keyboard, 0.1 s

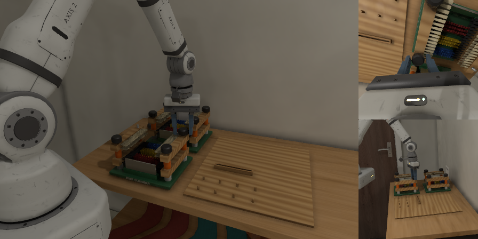R 4 364 796, 1 100 1, -100 0 10, 40. Camera 491, -1 38 93, 100 2 0

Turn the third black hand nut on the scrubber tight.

> q11
